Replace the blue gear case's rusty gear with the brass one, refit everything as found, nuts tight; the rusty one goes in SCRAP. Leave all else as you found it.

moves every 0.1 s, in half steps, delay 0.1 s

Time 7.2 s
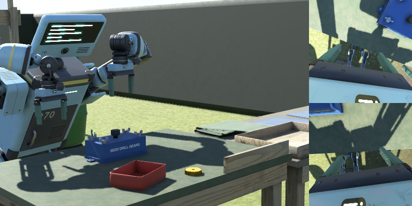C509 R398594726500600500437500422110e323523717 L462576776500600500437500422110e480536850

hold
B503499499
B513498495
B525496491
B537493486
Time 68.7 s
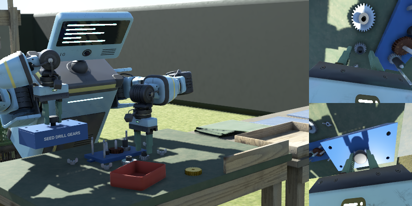C509 R411585673500600501425500434035e339555657 L486618704500600500434500575052e525564771

L473428514e492456503
L461450521
L450470529
L434488539
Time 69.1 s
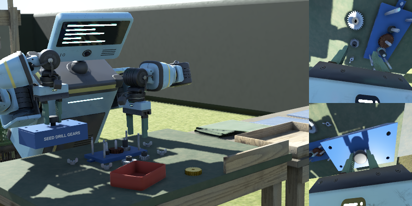C509 R411585673500600501425500434035e339555657 L478604709500600500434500575072e524555771

L424498543
L425510544
L435518537e487496485
L455532525e491504487
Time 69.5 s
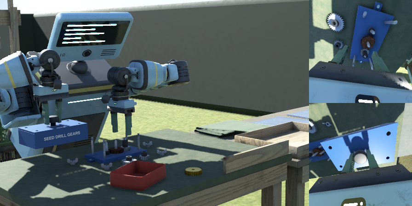C509 R411585673500600501425500434035e339555657 L463605717501600500434501575072e522554769

L475546515e498518490
L490560506e503530493
L499564502
L502552501
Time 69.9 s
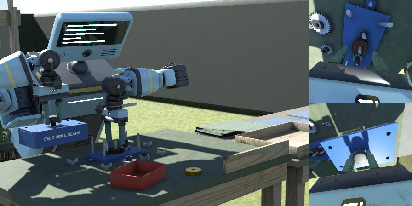C509 R411585673500600500425500434035e339555657 L459618719500600500434500575072e521559766

L500534500
L500518500
L500508500
hold
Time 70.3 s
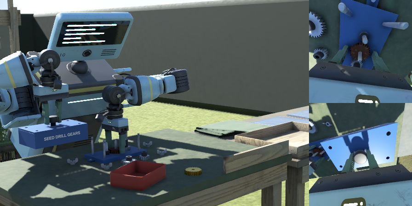C509 R411585673500600500425500434035e339555657 L458623719500600500434500575072e521562766

hold
L500500500500500500460
L500500500500500500460
L500500500500500500460
L499500502500500500460
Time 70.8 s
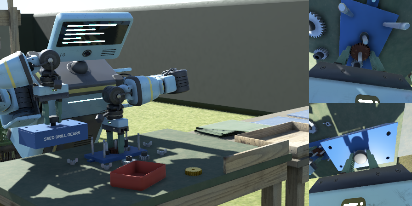C509 R411585673500600501425500434035e339555657 L459623719500600500434500575052e521562766

L499500502500500500490
L499500502500500500490
L499500502500500500490
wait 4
L499484502
L499464502
L499438502
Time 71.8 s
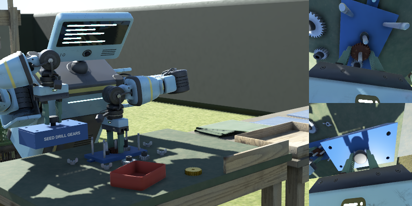C509 R411585673500600501425500434035e339555657 L459621719500600500434500575052e521560766

L500418500e496454509
L503424488e491456505
L509442473
L515470452
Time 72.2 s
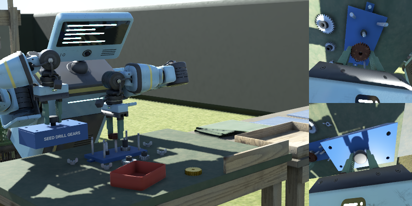C509 R411585673500600500425500434035e339555657 L459606718500600500434500575052e519552767

L521488428
L528496411
L530498401e463504462
L531500399e456504459
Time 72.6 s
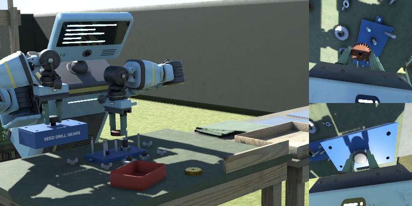C509 R411585673500600500425500434035e339555657 L463603704500600501434499575052e515553762

L532498398e448510455
L529498403e443510457
L527498413e437508456
L520498436e446506465
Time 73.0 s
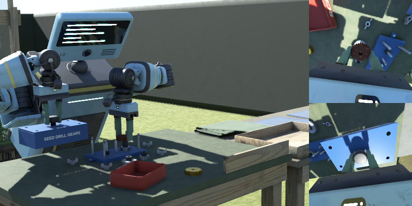C509 R411585673500600500425500434035e339555657 L470603682500600501434499575052e504555752

L514498458
L509498478
L503500490
L500500496
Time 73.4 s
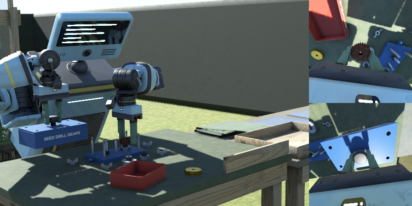C509 R411585673500600501425500434035e339555657 L473603672500600501434500575052e494556746

hold
hold
hold
L501498503
R500494504 L502498505 B501499500
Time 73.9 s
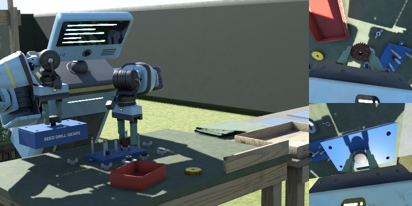C509 R411585673500600501425500434035e339555657 L473604671500600500434500575052e494557746

R503494508 L501498507 B502497500
R504496511 L502498510 B503496500
R501496512 L500498513 B504495500
R503496517 L503498517 B505494500
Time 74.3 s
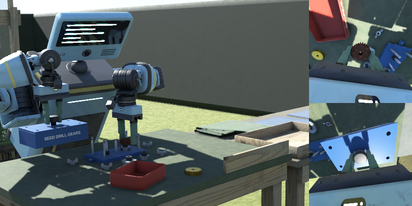C509 R411585673500600501425500434035e340554655 L473603671500600500433500575052e496556745

R503496521 L504498520 B506492500
R505496522500498500500 L503498521 B506491500
R505494522 L504498524 B507491500
R505494527 L504498529 B508490500
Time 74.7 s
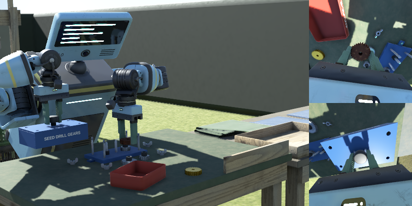C509 R411585673500600500426500433035e341553650 L473603671500600500434500575052e501556744

R506496529 L506498529 B509489500
R506496529 L506500529 B509488500
R505496531 L505500531e525490521 B509488500
R505496531 L504498533 B510487501
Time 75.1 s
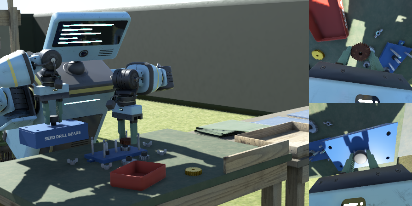C509 R411585673500600500426500433035e343552643 L473604672500600500434500575052e506555742

R506494534 L506496534 B510487501
R507496532e517482502 L507498532 B510487500
R507496532e517482502 L507498532 B510487500
R507494532e519482502 L505498531 B510488500
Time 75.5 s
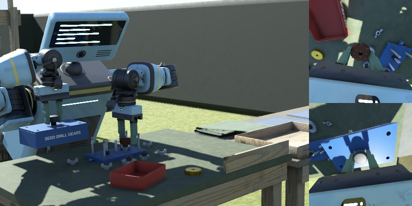C509 R411585673500600500426500433035e345548636 L474603672500600500433500575052e510554740

R505496531 L505500531 B509488500
R506496529 L505498531 B509488500
R504494529 L504498529 B508489500
R505496527 L505498527 B508490500
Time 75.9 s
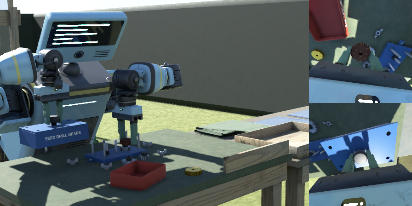C509 R411585674500600500426500433035e348546631 L474603672500600500433500575052e513554739

R506496525 L505498527 B508490500
R505494522 L505498522 B507491500
R502496519 L503498517 B506492500
R502496519 L501498516 B505494500
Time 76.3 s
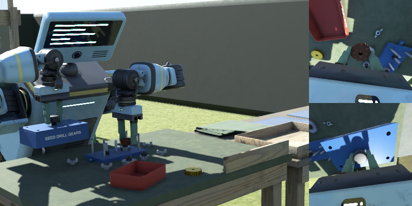C509 R411585673500600500426500433035e351544626 L474603672500600500433500575052e515555737

R502494514 L502498514 B504495500
R504494511 L503498512 B503496500
R501496507 L501498507 B502497500
R500496504 L500498504
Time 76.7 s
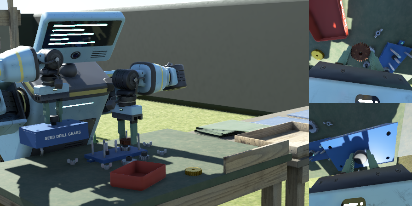C509 R411585673500600500426500433035e353542624 L474603672500600500433500575052e516555736

hold
hold
hold
hold
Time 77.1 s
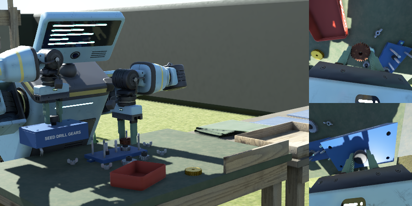C509 R411585674500600500426500433035e353542624 L474603672500600500433500575052e516555737

L503498488500510500500
L509498473500522500500
L515498452500534500500
L519498434500546500500
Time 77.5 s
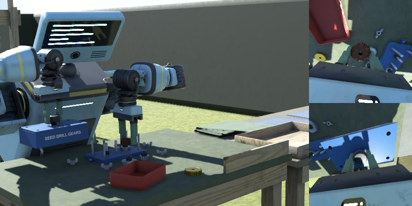C509 R411585674500600500426500433035e353542624 L475603668500600500442500582052e514556733

L523500420500552500500
L527498413498552499500
L527498413498552499500e439502446
L524500418498550499500e432498447
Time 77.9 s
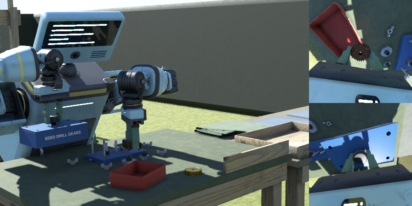C509 R411585674500600500426500433035e353542624 L480603650500600501477499597052e503558721

L518506435498546499500
L513514455498540499500
L508520475498526499500
L503520490498512499500
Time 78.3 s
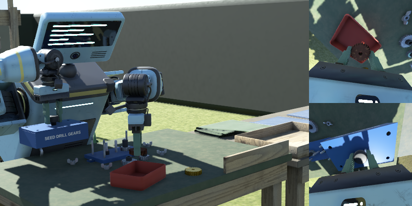C509 R411585674500600500426500433035e353543624 L484606638500600500509500600052e493560714

L501512498
L500506500
hold
hold
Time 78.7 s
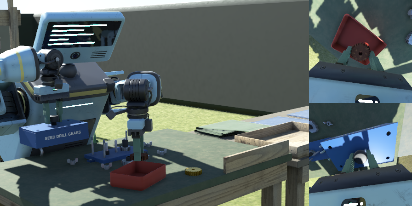C509 R411585674500600500426500433035e353543624 L484609637500600500512500599052e493562714

hold
L500512500
L500528500
L500546500
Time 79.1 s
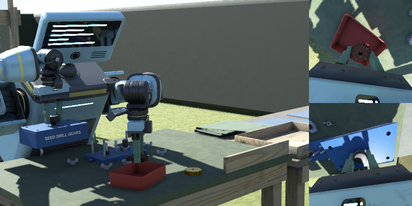C509 R411585674500600500426500433035e353543624 L484612637500600500512500599052e493563714

L499554502
L499548502
L500534500
L500520500
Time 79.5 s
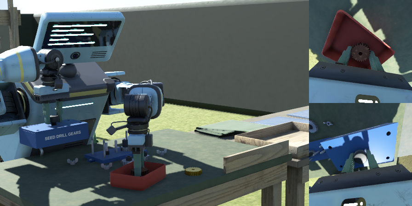C509 R411585674500600500426500433035e353543624 L484622637500600500512500599052e495569714

L499514502
L500510500
L500508500
hold
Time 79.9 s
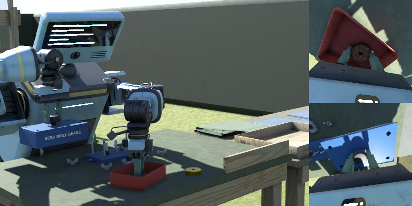C509 R411585674500600500426500433035e353543624 L484625637500600500512500599052e495571714

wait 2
L500500500
L500502500
hold
L499500502
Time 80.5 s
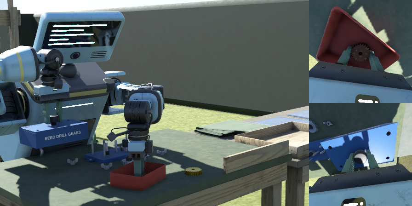C509 R411585674500600500426500433035e353543624 L484626637500600500512500599052e495571714

hold
hold
L500500500500500500510
L500500500500500500513
hold
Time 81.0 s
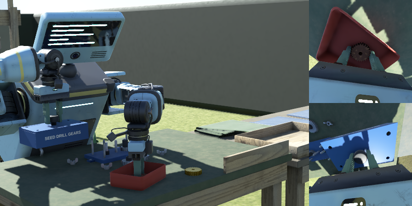C509 R411585674500600500426500433035e353543624 L484626637500600500512500599065e495571714

L500498500
L500484500e498486499
L497466501e496474498
L499442502
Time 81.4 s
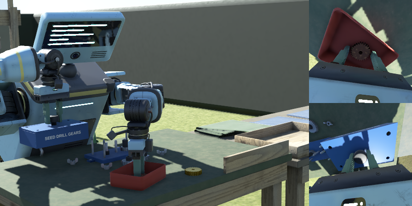C509 R411585674500600500426500433035e353542624 L484622637500600500512500599065e495568714

L501426503500498500507
L511426505500490500500
L524436510500480500500
L546456520500470500500
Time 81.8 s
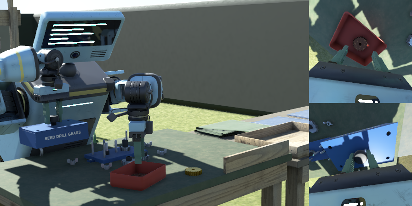C509 R411585674500600500426500433035e353542623 L485609638500600500507500600072e494562714

L565476527500464500500
L581492535500460500500e546492533
L590498539499460502500e551494538
L594498541499460502500e548498539
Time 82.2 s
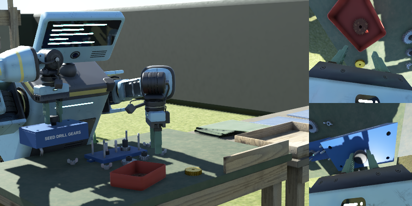C509 R411585674500600500426501433035e353542624 L500604644500600500479500598072e501559720

L594500541500460500500e542500533
L589500536500462500500
L583510536500462500500
L562528528502464501500
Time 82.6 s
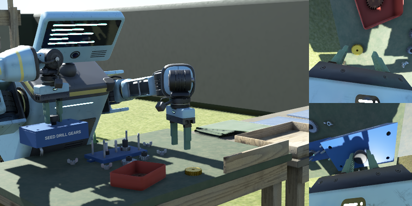C509 R411585674500600500426500433035e353542624 L520604652500600499451500587072e510559728

L540536517500468500500
L521538508501478498500
L507530503501490498500
L498520499500496500500
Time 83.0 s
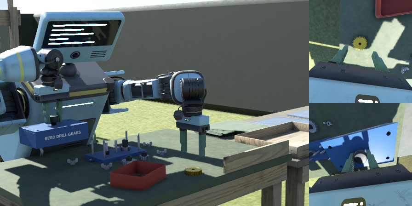C509 R411585674500600500426500433035e353542624 L528612655500600500434500575072e515564732

L498510499
L500502500
hold
hold
L502512501
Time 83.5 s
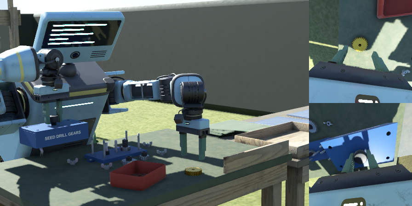C509 R411585674500600500426500433035e353542623 L528614655500600500433500575072e515565732

L503526499
L503542499
L503550499e503518504
L502542501
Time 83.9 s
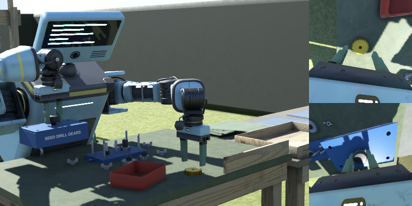C509 R411585674500600500426500433035e353542623 L529622655500600500434500575072e515568732

L500526500
L500514500
L500506500
L500502500
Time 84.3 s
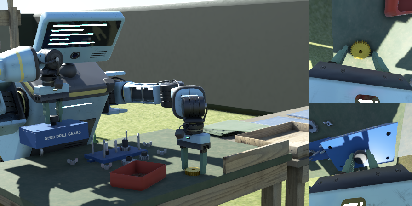C509 R411585674500600500426500433035e353542624 L529626655500600500434500575072e515570732

L500500500500500500460
L500500500500500500460
L500500500500500500460
L500500500500500500460
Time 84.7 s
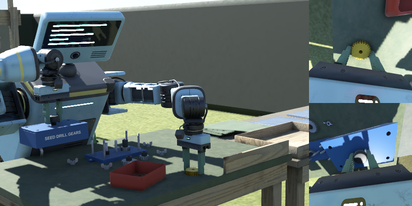C509 R411585674500600500426500433035e353542624 L529626655500600500434500575052e515570732

L500500500500500500490
L500500500500500500490
L500500500500500500490
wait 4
L500484500
L500466500
L497440501
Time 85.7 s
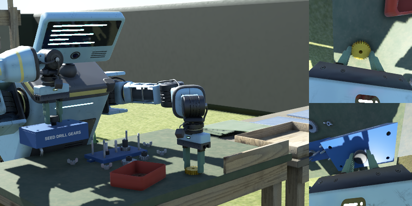C509 R411585674500600500426500433035e353542623 L529623655500600500434500575052e515569732

L493422505
L485416513
Re502498501 L478428523e513460524
L466452534e523470535
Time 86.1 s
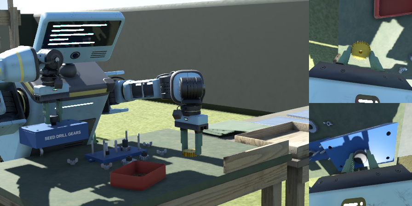C509 R411585674500600500426500433035e353542624 L527608657500600500434500575052e515563733

L452474544e530484548
L440490555e534490554
L429496563
L424502570
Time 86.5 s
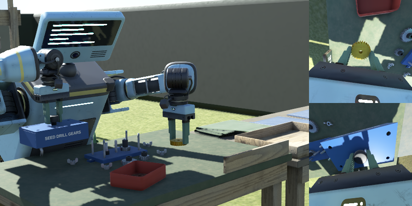C509 R411585674500600500426501433035e353542623 L516603667500600500434501575052e521558743

L424500570
L424500570e518494542
L424500570e514494536
L424500570e510494529
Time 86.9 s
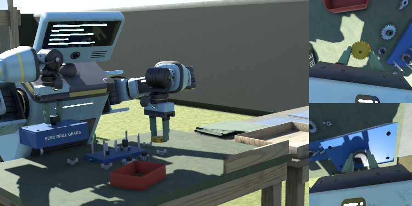C509 R411585674500600501426500433035e353543623 L499603682500600500434501575052e527558754

L423500567e507492523
L422502569e503490517
L424498570
L424498570
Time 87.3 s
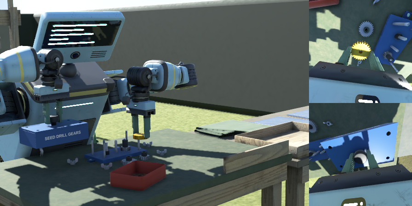C509 R411585674500600500426501433035e353542623 L481603699500600499434501575052e529555760

L423500567
L423500567e492480494
L429500563
L442510552
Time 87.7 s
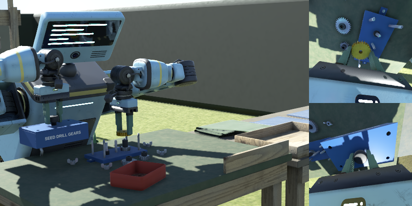C509 R411585674500600500426500433035e353543623 L465603714500600499434501575052e528552760

L458520537502500501500
L476524522
L489524508
L496518503
